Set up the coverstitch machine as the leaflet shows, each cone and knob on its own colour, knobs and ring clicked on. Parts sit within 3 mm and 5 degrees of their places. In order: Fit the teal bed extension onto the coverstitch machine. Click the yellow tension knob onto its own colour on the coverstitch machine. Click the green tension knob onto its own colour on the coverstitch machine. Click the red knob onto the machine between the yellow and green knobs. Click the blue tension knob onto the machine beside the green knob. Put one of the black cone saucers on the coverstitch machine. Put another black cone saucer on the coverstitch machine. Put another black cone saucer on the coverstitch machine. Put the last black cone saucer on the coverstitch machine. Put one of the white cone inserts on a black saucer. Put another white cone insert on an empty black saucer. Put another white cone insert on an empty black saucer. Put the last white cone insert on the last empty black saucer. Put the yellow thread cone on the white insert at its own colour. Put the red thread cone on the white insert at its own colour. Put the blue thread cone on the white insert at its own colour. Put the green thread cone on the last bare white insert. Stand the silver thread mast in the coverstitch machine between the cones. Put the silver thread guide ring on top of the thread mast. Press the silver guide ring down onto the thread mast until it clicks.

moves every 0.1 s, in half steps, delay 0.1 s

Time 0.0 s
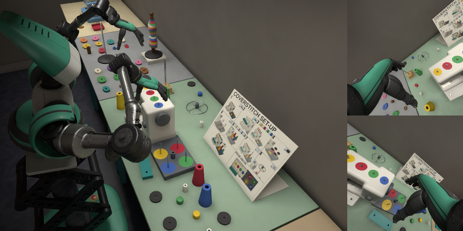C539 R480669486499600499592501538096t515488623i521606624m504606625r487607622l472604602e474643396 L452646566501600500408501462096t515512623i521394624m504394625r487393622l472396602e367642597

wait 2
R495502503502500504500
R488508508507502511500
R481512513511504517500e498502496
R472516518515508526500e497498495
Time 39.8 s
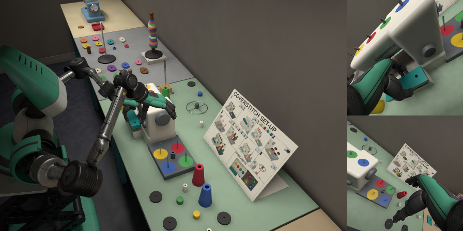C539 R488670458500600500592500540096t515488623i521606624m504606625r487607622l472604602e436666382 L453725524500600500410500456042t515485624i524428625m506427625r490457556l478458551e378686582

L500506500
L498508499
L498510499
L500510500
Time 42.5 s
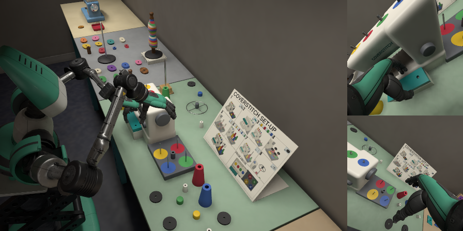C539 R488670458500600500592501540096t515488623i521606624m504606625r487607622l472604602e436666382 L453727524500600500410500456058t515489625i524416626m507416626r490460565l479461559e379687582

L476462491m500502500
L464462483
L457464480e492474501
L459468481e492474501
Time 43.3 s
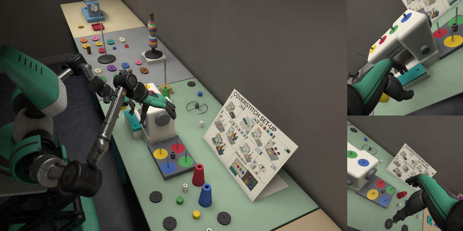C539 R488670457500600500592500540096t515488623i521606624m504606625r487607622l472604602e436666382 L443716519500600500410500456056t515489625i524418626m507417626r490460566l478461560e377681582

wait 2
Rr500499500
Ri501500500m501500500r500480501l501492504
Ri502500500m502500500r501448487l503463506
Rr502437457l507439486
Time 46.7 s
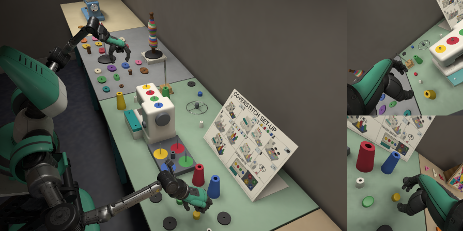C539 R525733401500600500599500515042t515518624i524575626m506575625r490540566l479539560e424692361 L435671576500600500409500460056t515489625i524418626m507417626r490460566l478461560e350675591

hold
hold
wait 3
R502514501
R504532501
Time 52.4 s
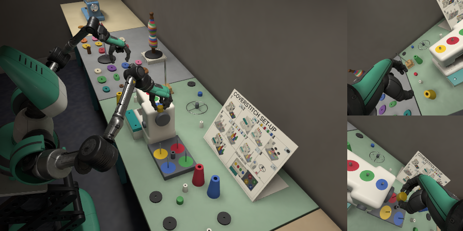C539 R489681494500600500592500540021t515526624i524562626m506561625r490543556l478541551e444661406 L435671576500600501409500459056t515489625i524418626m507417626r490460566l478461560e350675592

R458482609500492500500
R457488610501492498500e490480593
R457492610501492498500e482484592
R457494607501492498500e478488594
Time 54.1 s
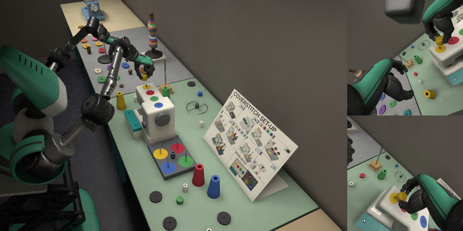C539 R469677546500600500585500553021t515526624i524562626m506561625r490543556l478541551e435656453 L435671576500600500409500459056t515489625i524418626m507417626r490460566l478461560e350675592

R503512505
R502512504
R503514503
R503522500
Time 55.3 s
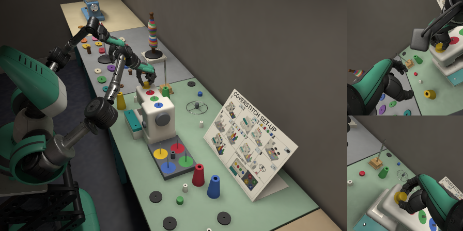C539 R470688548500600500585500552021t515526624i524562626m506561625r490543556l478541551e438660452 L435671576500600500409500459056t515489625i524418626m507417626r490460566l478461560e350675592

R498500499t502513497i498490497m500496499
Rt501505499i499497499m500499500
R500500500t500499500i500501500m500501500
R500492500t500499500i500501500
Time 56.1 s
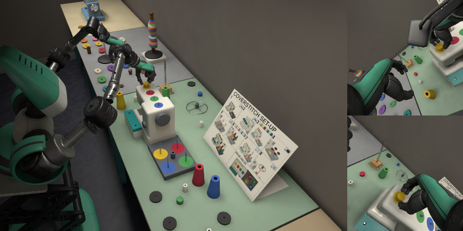C539 R470685547500600500585500553027t515523624i524565626m506565626r490543556l478541551e437659452 L435671577500600500409500459056t515489625i524418626m507417626r490460566l478461560e350675592

R469502481t501500500r500498506l500499504
R488512493r500499504l500499504
R500520500r500499507l500501504
R500526500t500501500l501499504
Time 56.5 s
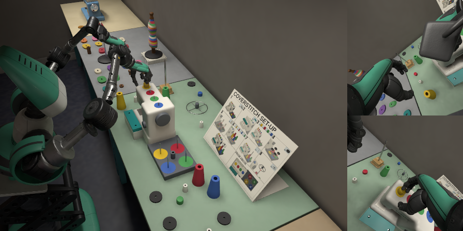C539 R465685544501600501585499552034t515522624i524571626m506571625r490541561l478540555e438657448 L435671576500600500409500459056t515489625i524418626m507417626r490460566l478461560e350675592

R500536500i500501500l501500504
R500544500m500501500r500500502
R502544501
R502540501m501502501
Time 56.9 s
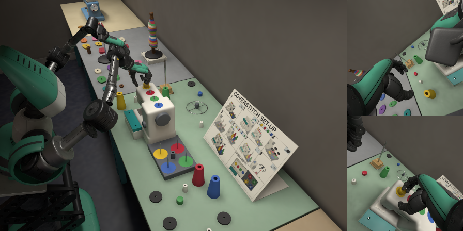C539 R465686544503600503585496552033t515522624i524571624m506570624r490541566l479539559e439658446 L435671576500600501409500459056t515489625i524418626m507417626r490460566l478461560e350675592

R502528501m501502502e499504507
R502514501m501503502e494496510
R502500501i500501502
R505490504m500503502
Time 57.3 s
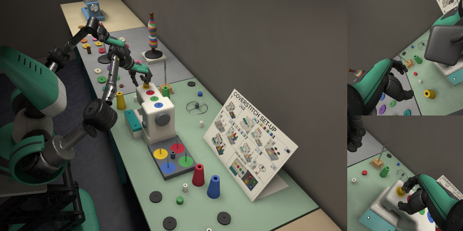C539 R465685544502600502585497552033t515522624i524571625m506570625r490541566l479539559e439657446 L435671576500600500409500459056t515489625i524418626m507417626r490460566l478461560e350675592

R521488512i500502501m500503502
R534494521m499500500
R528510516i500500499m500499499
R512522507i500499499m500498499
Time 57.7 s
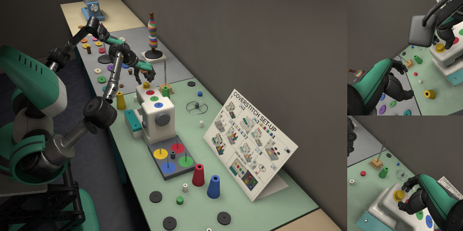C539 R469684547500600500585500553035t515522624i524572626m506573626r490541566l479539559e437658451 L435671576500600500409500459056t515489625i524418626m507417626r490460566l478461560e350675592

R502526501
R498524499
R498514499
hold
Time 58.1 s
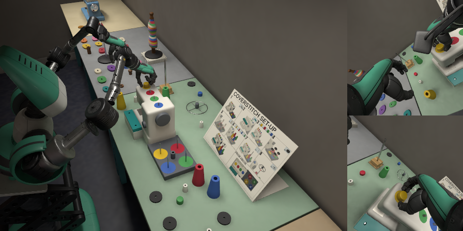C539 R470689547500600500585500553034t515522624i524571625m506571625r490541566l479539559e438660451 L435671576500600500409500459056t515489625i524418626m507417626r490460566l478461560e350675592

hold
Rt500503500i500498500m500497500
Rt500505500i500496500m500495500
Ri500496500m500495500
Rt500505500i500496500m500495500
Rt500504500i499500500m500494500
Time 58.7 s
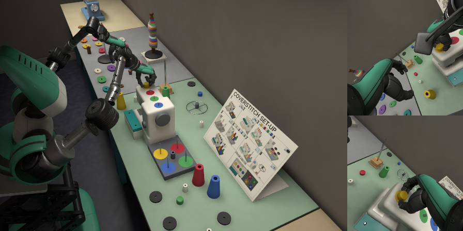C539 R470689547500600500585500553028t515526624i524569625m506568626r490541566l479539559e439660451 L435671576500600500409500459056t515489625i524418626m507417626r490460566l478461560e350675592

Rt500502499i499499500m500498499
Rt500503499r500500498l500500498
Ri500498500r500500497
Rl500500497
Rr500500497
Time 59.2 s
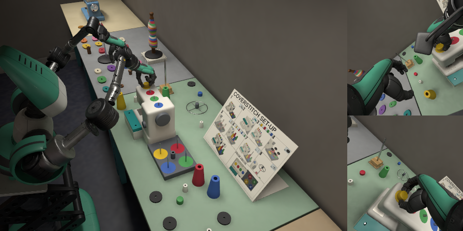C539 R470689547500600500585500553025t515527624i523568626m506566625r490541564l479539558e439660451 L435671576500600500409500459056t515489625i524418626m507417626r490460566l478461560e350675592

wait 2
R500498500
R500496500
R500492500
R498490499
hold
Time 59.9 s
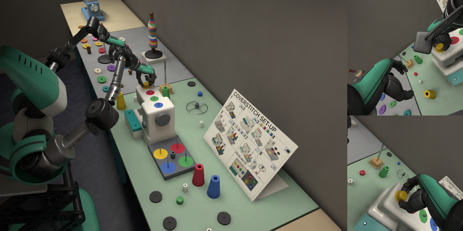C539 R470689547500600500585500552025t515527624i524568626m506566625r490540562l479539556e438660451 L435671576500600500409500459056t515489625i524418626m507417626r490460566l478461560e350675592

Rt500503499i500498499m500498500
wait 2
Rt500501500i500499500m500499500
R500498500t500500501i500500501m500500499
Rt500499500i500501500m500501499
Rt500498500i500502500m500502500
Rt500498500i500503500m500503501
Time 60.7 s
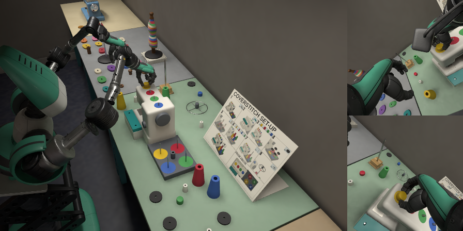C539 R470688547500600500585500553024t515527624i524567626m506565625r490540562l479539556e438660451 L435671576500600500409500459056t515489625i524418626m507417626r490460566l478461560e350675592

Rt500497500i500504500m500505500
Rt500493500i500507500m500508500r500500502l500500502
Rt500493500
hold
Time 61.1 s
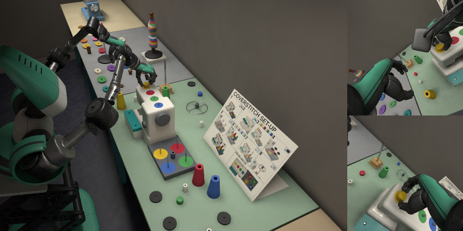C539 R470688547500600500585500553036t515522624i524573626m507573625r490540563l479539557e438660451 L435671576500600500409500459056t515489625i524418626m507417626r490460566l478461560e350675592

Ri500501500r500500502l500500502
hold
Rr500500502
R498486499
R498466499
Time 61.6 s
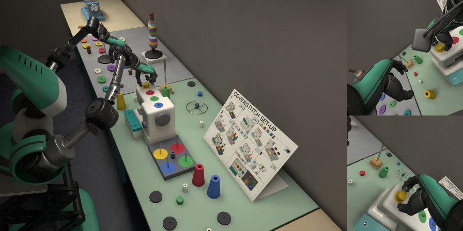C539 R470688547500600500585500553042t515519624i524576626m507575625r490540566l478539559e438660451 L435671576500600500409500459056t515489625i524418626m507417626r490460566l478461560e350675592

R503446487500502500500
R511440465e493474481
R521450434500504500500e507474448
R530470408500506500500e523484420
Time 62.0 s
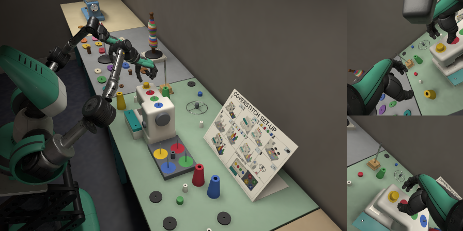C539 R471678543500600500586500552042t515518624i524576626m507575625r490540566l478539559e436657451 L435671577500600500409500459056t515489625i524418626m507417626r490460566l478461560e350675592

R536492392500508500500e531496404
R540504387500508500500e529504397
R537514388499508502500e524512397
R536518389499508502500e518518400
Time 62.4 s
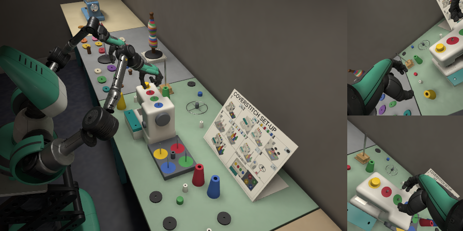C539 R479677521501600500588499547042t515518624i524576626m507575625r490540566l478539559e442655432 L435671576500600500409500459056t515489625i524418626m507417626r490460566l478461560e350675592

R536522389500508500500e513522401
R536528389500508500500e507526404
R535534391499506502500e502532405
R535538393499506502500e497534411
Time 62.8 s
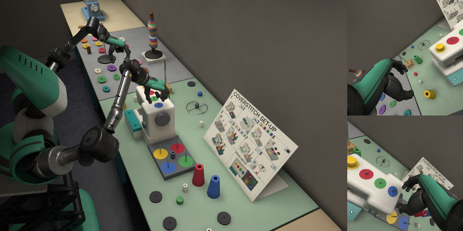C539 R485681502501600501590499543042t515518624i524576626m507575625r490540566l478539559e445660411 L435671576500600500409500459056t515489625i524418626m507417626r490460566l478461560e350675592

R534544395499506502500e491540411
R531546395499506502500e486542415
R529550397498506499500e480544418
R530550400498504499500e475544421
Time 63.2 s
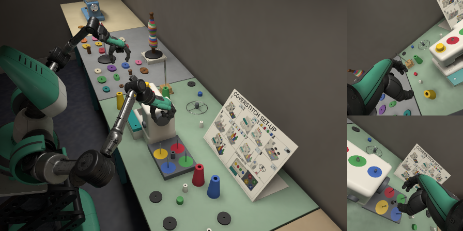C539 R492690480500600501592500539042t515518624i524576626m507575625r490540566l478539559e443668393 L435671576500600500409500459056t515489625i524418626m507417626r490460566l478461560e350675592

R530556400499504502500e472548427
R530554400500506500500e467546430
R528560401500506500500e463546435
R527562403500504500500e461544441
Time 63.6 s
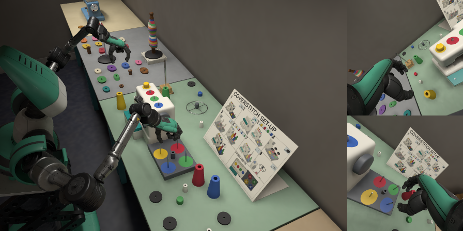C539 R499702457500600500594499535042t515518624i524576626m507575625r490540566l478539559e438677378 L435671576500600500409500459056t515489625i524418626m507417626r490460566l478461560e350675592

R527566405499504502500e460542448
R526568407497506500500
R525568411500506500500
R525568414500504500500
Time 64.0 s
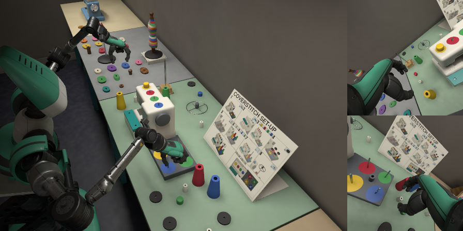C539 R504716438500600500595500532042t515518624i524576626m507575625r490540566l478539559e430686367 L435671576500600500409500459056t515489625i524418626m507417626r490460566l478461560e350675592

R523564423500504500500
R520558433
R515546448498504499500
R512536458
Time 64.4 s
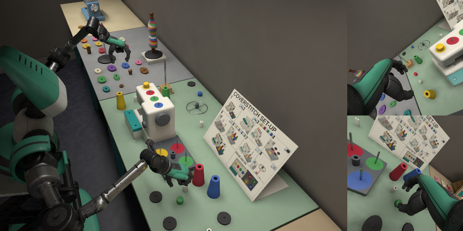C539 R509728423500600500596500530042t515518624i524576626m507575625r490540566l478539559e423692361 L435671576500600500409500459056t515489625i524418626m507417626r490460566l478461560e350675592

R508522472
R503512487
hold
hold
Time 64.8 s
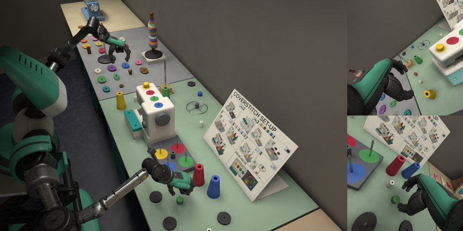C539 R510733418500600500596500529042t515518624i524576626m507575625r490540566l478539559e420693359 L435671576500600500409500459056t515489625i524418626m507417626r490460566l478461560e350675592

hold
R498514499
R497532497
R497546495
R498548496
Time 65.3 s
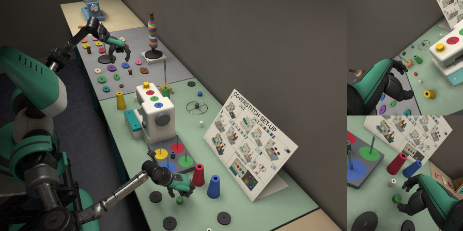C539 R510737418500600500596500528042t515518624i524576626m507575625r490540566l478539559e420694359 L435671576500600500409500459056t515489625i524418626m507417626r490460566l478461560e350675592

R498544499
R498538499
R500526500
R500518500
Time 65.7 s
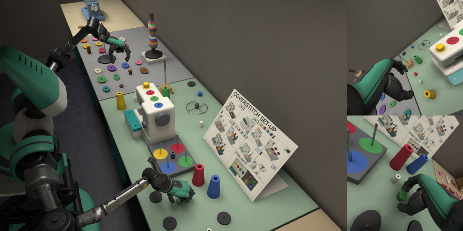C539 R510746417500600499596500529042t515518624i524576626m507575625r490540566l478539559e419695358 L435671576500600500409500459056t515489625i524418626m507417626r490460566l478461560e350675592

R500510500
hold
hold
R500494500t500505500i500495500m500495500
R500488500
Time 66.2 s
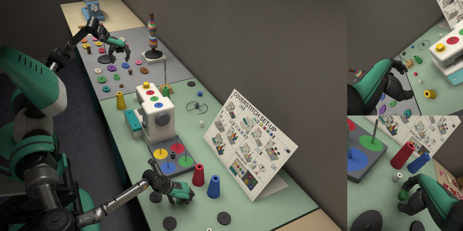C539 R510747417500600500596500528042t515519624i524576626m507575625r490540566l478539559e419695358 L435671576500600500409500459056t515489625i524418626m507417626r490460566l478461560e350675592

R500488500i500494500m500495500
Rt500504500i500494500m500495500
Rt500504500i500494500m500495500
R500498500t500504500i500494500m500495500
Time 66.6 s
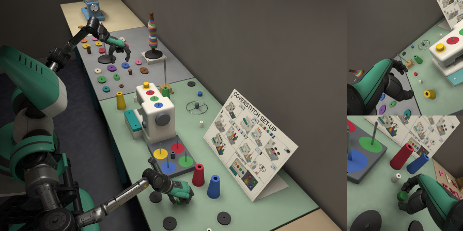C539 R510746417500600500596500528030t515523624i524569626m506569625r490540566l478539559e419695358 L435671576500600500409500459056t515489625i524418626m507417626r490460566l478461560e350675592

Rt500504500i500494500m500495500
Rt500499500i500499500m500495500
Rt500502500i500498500m500499500
Rt501509498i499495498m500498498r500500499l501500499
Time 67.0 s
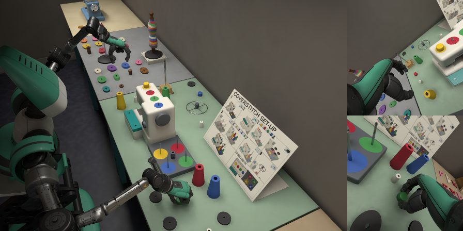C539 R510746417500600500596500528024t515525625i524564626m507564626r490540566l478539559e419695358 L435671576500600500409500459056t515489625i524418626m507417626r490460566l478461560e350675592

Rt501516496i499492498m500496498r500500497l501500497
Ri499493498
Ri499492498m499494498r500500497
R500486500r500500497l500500498
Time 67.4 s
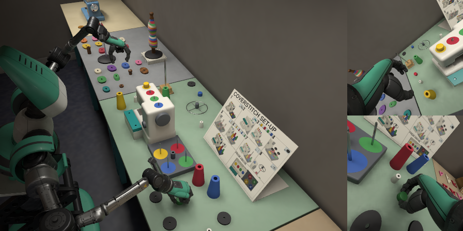C539 R510746417500600500596500528022t514527624i524564626m507564625r490540564l479539557e419695358 L435671576500600500409500459056t515489625i524418626m507417626r490460566l478461560e350675592

R500464500l501500498
R499440507t502514497r500500497l501501498
R499426520i498491497r500500497l500501498
R493416539t502515496l500500498
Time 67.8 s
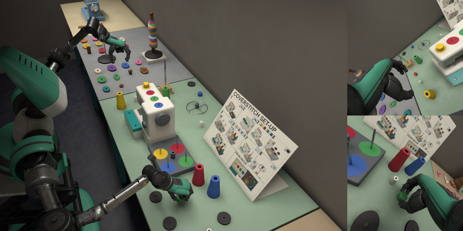C539 R510741417500600500596500528021t514527624i525564626m506563625r491540561l479540555e419694358 L435671576500600500409500459056t515489625i524418626m507417626r490460566l478461560e350675592

R486412557500498500500m500494498r499501497l500500498
R479412571l500501498e535470524
R475418583500496500500i498490497e538464529
R472422589500496500500t502516495m500493497r500501499l500501499e540458536 Le496498499
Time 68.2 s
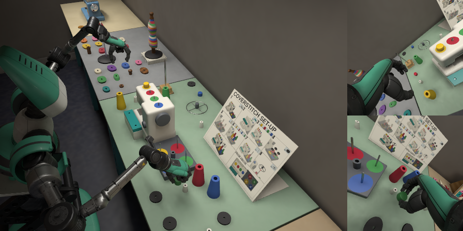C539 R508722428500600500596500529021t515527624i524564626m506563625r490541557l479540552e425690362 L435671576500600500409500459056t515489625i524418626m507417626r490460566l478461560e350675592

R471430591e541460542
R471432593502496501500t502517495r500502499e541460548
R473434597e540454555
R472438599500496500500
